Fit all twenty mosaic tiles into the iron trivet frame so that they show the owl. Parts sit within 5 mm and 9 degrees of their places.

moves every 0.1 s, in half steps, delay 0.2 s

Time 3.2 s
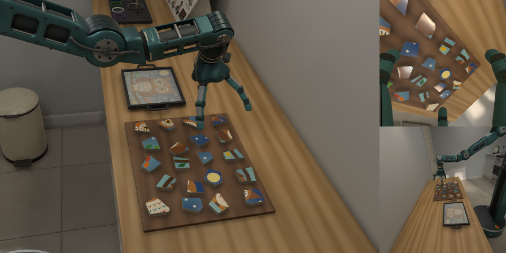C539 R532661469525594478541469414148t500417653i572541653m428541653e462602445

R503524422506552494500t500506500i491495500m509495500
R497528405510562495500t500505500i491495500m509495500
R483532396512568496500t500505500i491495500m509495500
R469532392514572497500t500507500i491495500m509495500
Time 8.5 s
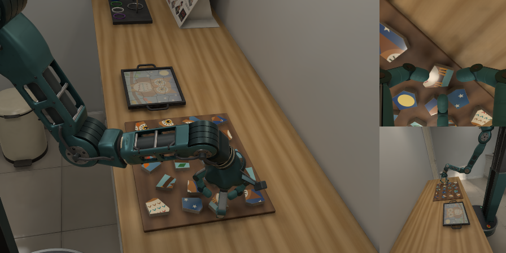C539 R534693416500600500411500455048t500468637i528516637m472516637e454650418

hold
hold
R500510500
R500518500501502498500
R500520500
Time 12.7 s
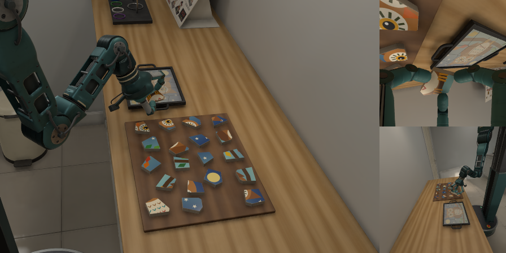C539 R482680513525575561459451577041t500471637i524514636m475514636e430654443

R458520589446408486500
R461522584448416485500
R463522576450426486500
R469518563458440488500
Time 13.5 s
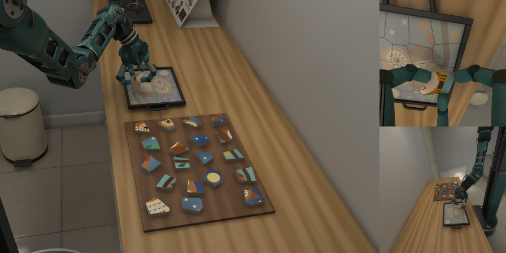C539 R466688543499600505400499507041t500471637i524514636m475514636e433635478

R498512503498498499500
R500508500
R501504498
hold
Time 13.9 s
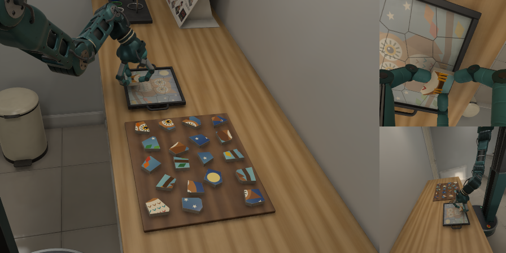C539 R465691545500600500400500501041t500471637i524514636m475514636e432633481

hold
R500500500
hold
hold
R500502500499498502500
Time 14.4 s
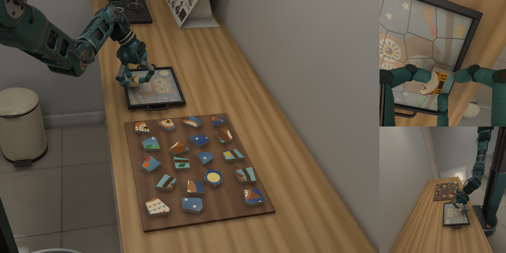C539 R465692545500600500400500501041t500471637i524514636m475514636e432634480

R498504499497496505500
R500508500
R500512500
R500514500
R498514499
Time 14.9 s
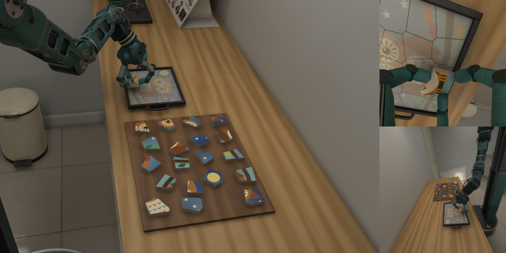C539 R465693545498600498400498499041t500471637i524514636m475514636e433633481

R498510499
R496508500t500507496i492496496m509494495
R497506498t500503499i497499499m503498499
R498504499t500499500i501500500m499500500
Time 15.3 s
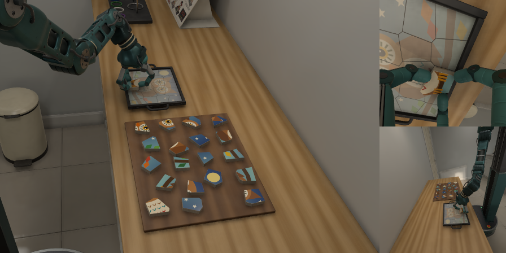C539 R465696544498600499400498499041t500471637i524514636m475514636e433633481

Rt500498500i501501500m499501500
Rt500497500i502501500m498501500
Rt500497500i503502500m497502500
hold
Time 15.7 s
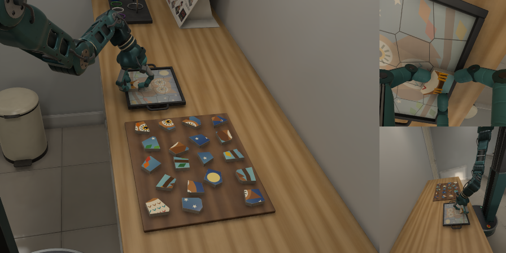C539 R464696544498600499400498499042t500470637i525514636m475515636e433633481

hold
hold
hold
R500488500
R502476497
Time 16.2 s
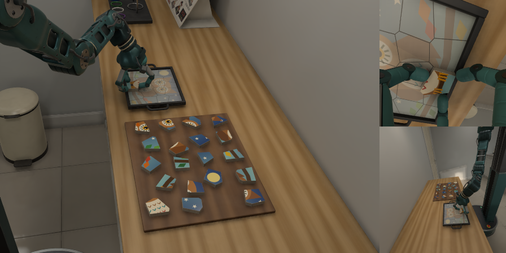C539 R464696544498600499400498499048t500467637i528516636m472516637e433633481

R514470485
R527472467t500500501i501500501m500500501
R549478443
R567484424
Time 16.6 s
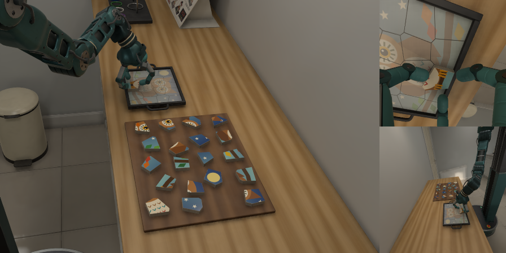C539 R466691542498600499400498499048t500467637i528516636m472516637e434635478

R578488410500502500500
R584490404
R585492402501504498500
R584494404
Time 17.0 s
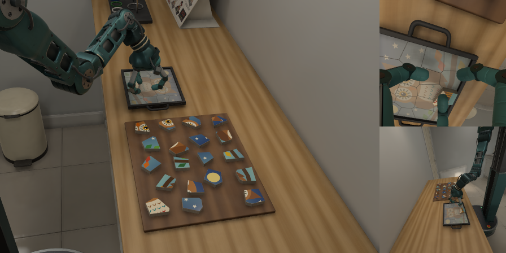C539 R481688526498600499400498500049t500467638i528516637m472516637e439643466

R584494404498506499500
R586496400498506499500
R586498400499506497500
R585500402501506498500
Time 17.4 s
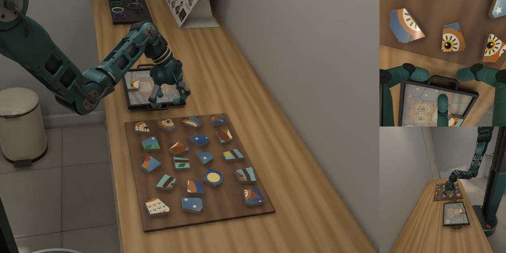C539 R499687506498600500400498504049t500467638i529516637m472516637e445647455

R584500404500506500500
R585500402498506499500
R585504402499504497500
R585506402499504497500
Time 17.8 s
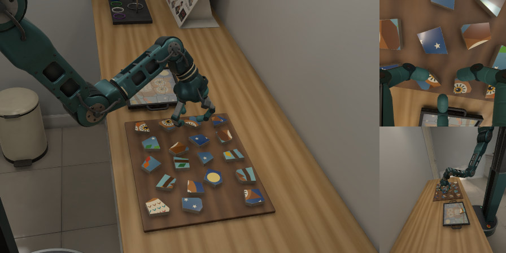C539 R515687488498600500400498507049t500467638i529516637m472516637e450647449

R585508402
R584508404501502498500
R582510407
R576510413
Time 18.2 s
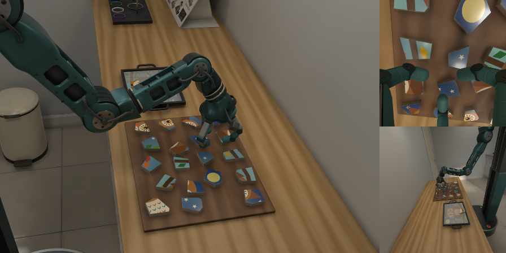C539 R536688465499600500401499510049t500467638i529516637m472516637e462644440

R563510426
R549510443499498497500
R529512468
R510516487
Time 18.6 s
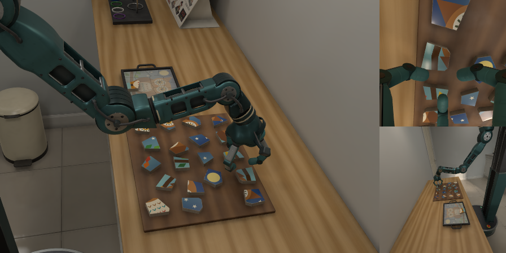C539 R550690449499600501401499510049t500467638i529516637m472516637e469640435

R501514498
R500510500
hold
hold
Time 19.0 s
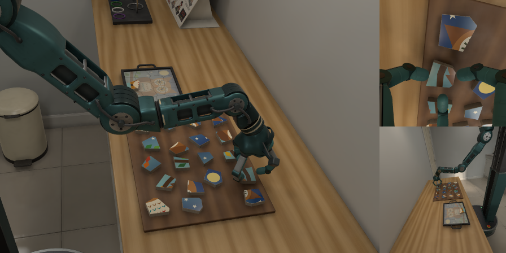C539 R554693445500600500400500509049t500467638i529516637m472516637e472638433

hold
R499510502
R499520502
R499522502
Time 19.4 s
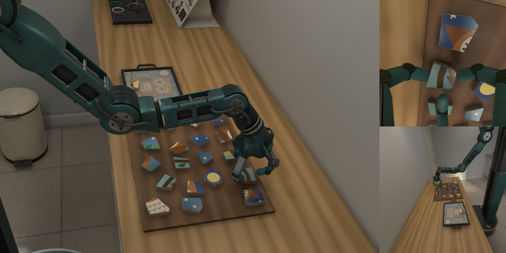C539 R554694445500600500400500509049t500467638i529516637m472516637e472638433

R500518500t500503499i498499499m502499499
R500512500t500505499i496498499m504498499
hold
R500502500t500499500i499499500m502499499
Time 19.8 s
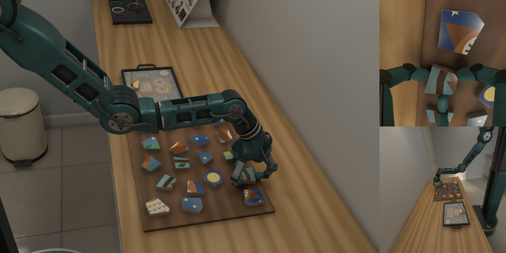C539 R554698445500600500400500509047t500469637i528516637m473516637e472638433

Rt500502498i494497497m507496496
Rt500506497i490494495m511494494
Rt500508497i489493494m512493494
R501500498
R499490497t500507497
R500478500502502501500
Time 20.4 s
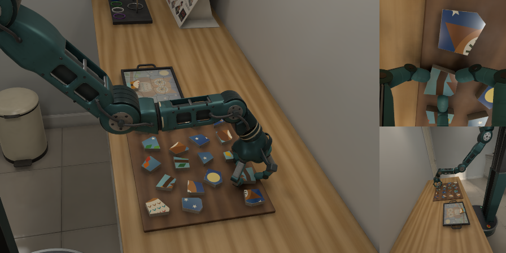C539 R554698445500600500400500509044t500470637i526515636m474515636e472638433

R511460509506506501500
R523448521515510502500
R538454542532522505500
R551464566548532506500
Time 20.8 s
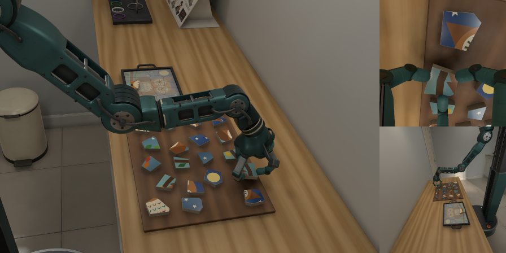C539 R556691447499600505401499513043t500470637i526515636m474515636e474636434

R554470584557538506500
R549470593562542510500
R537472602564544513500
R523474608563544515500
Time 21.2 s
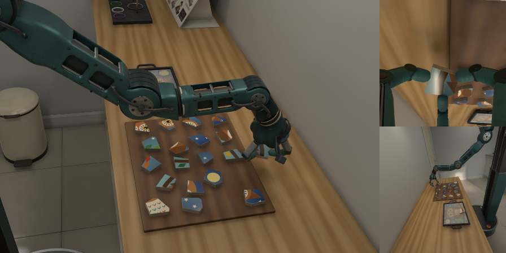C539 R566684465499590543408482535043t500470637i526515636m474515636e485624435

R507478612561542518500
R495482612561542523500
R482488611557542530500
R470490611553540537500
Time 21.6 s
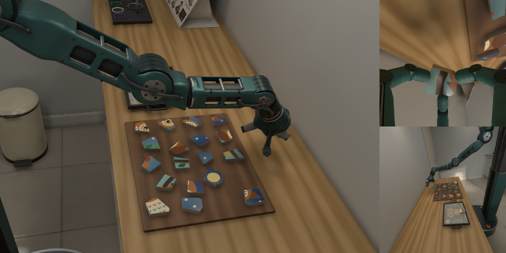C539 R569678489507563578427451547043t500470637i526515636m474515636e489619438

R457486610547538542500
R446482605542538547500
R434480598536538552500
R425484593529538557500
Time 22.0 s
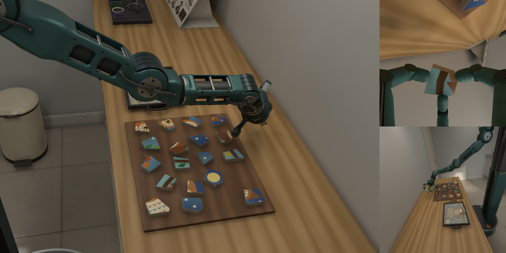C539 R560675513517537591460418541043t500470637i526515636m474515636e482624445

R418490586521538562500
R412498580513536564500
R405510568505536564500
R402516562498536564500
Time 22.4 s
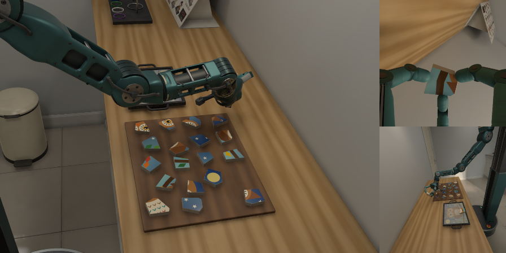C539 R543673531528533590510406532043t500470637i526515636m474515636e471633452

R396520552488538565500i490493495m510493494
R394518543479538565500i491493495m510493494
R389518533473538563500
R389514524466536559500t500508496i491493495m510493494
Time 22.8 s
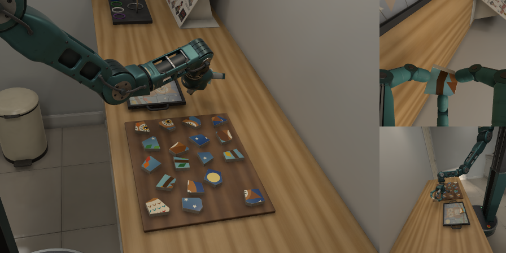C539 R521677541531555578560425529043t500470637i526515636m474515636e463635460

R388516514459536557500i491493495m510493494
R389520505453536554500i491493495m510493494
R389524494450536547500i491493495m510493494
R393526484447534541500i491493495m510493494
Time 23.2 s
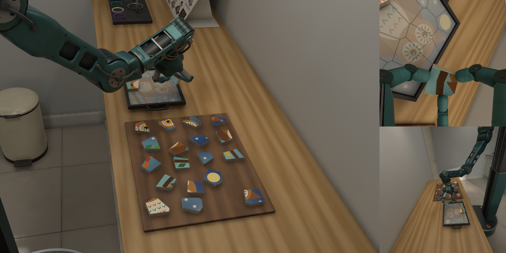C539 R499681544522581554588459525043t500470637i526515636m474515636e459633467

R402526476449530534500i491493495m510493494
R416524472454526526500i491493495m510493494
R437522473465522519500i491493495m510493494
R457518479477516512500i491493495m510493494
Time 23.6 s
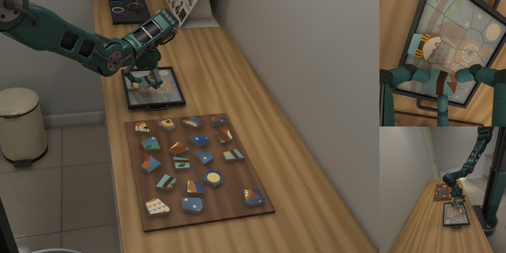C539 R475688538505599512599494510043t500470637i526515636m474515636e454627478

R478516489487508506500i491493495m510493494
R493512496i491493495m510493494
R500508500i491493495m510493494
Ri491493495m510493494
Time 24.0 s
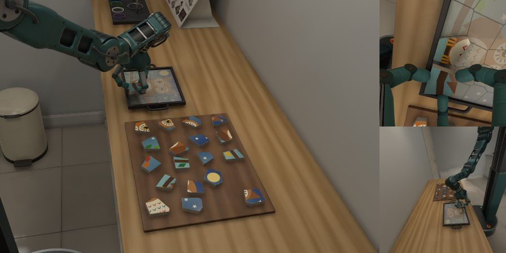C539 R469691535500600500600500503043t500470637i526515636m474515636e453627479

Ri491493495m510493494
Ri491493495m510493494
Ri491493495m510493494
Ri491493495m510493494
R501502498i491492496m510493495
R501504498500498500500i491492496m510493495
R502506497i491492495m510493494
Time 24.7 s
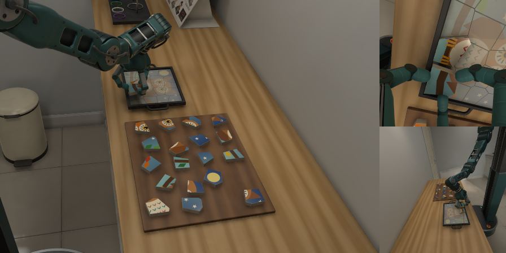C539 R469692535500600500600500503043t500470637i526515636m474515636e453626479

R503508499500498500500i491492495m510493494
R501512498i491492495m510493494
R500512500i491492495m510493494
R499514502i491492495m510493494
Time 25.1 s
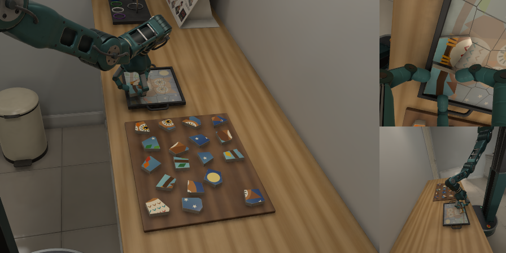C539 R469693534500600500600500504043t500470637i526515636m474515636e453626479

R496512502i491492495m510493494
R495508504t500506497i493494497m507494496
R496504502t500502499i498498499m503498499
Rt500499500i501500500m499500500
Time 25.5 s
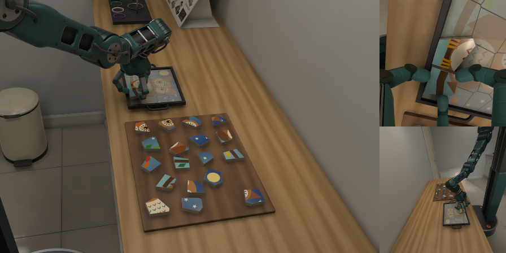C539 R469697535500600500600500504043t500470637i526515637m474515636e453625480

Rt500498500m499501500
Rt500497500i501501500m498501500
Ri501501501
hold
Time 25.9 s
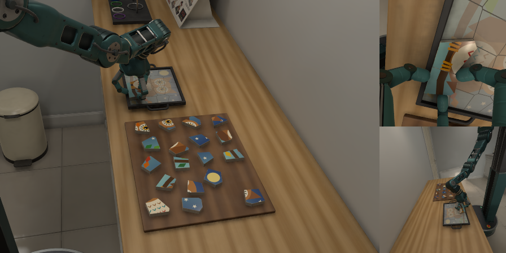C539 R469697535500600500600500504046t500468637i528516637m473516637e453625481

hold
R500494500
R501484498
R506472494500508500500i500500499
R514466488500518500500t500501500
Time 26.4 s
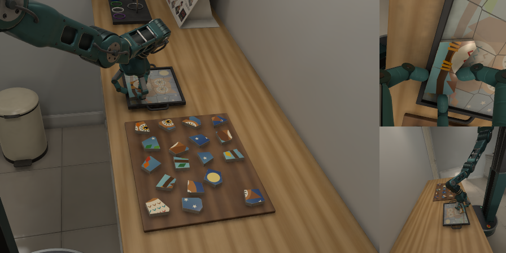C539 R469696535500600500600500504049t500467637i529517638m472516637e453625480

R530470469500538500500
R547476449500560500500
R558482428500574500500
R557486413500580500500
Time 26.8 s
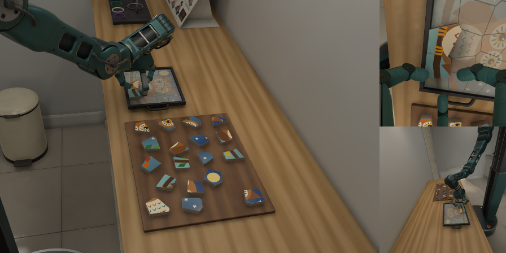C539 R475689529500600500597500478049t500467637i529516637m472516637e454633471

R553490401500582500500
R545492394500582500500
R539496390500580500500
R532500386498578499500
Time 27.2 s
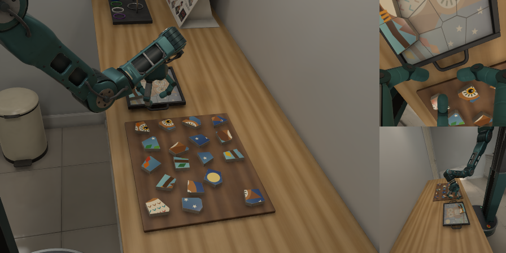C539 R487687509500600501568501427049t500467637i529517637m472516637e451645453

R524502384498576499500
R515504383498574499500
R506506382500574500500
R499508382499574502500
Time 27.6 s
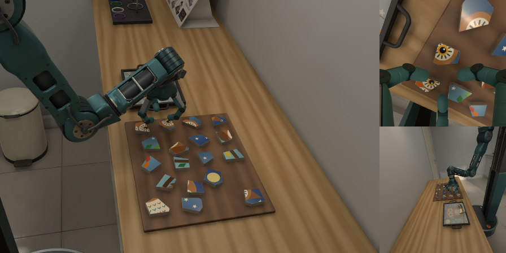C539 R492687485500600501519501402049t500468637i529517637m472516637e442653436

R490510386497572501500
R485512393498568499500
R481512411498556499500
R483512431497544501500
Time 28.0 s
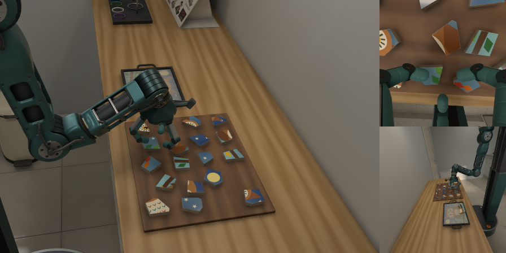C539 R491689461500600501466501406049t500468637i529517637m472516637e427657425

R489516460497526501500
R496520484498512499500
R500516496
R500510500
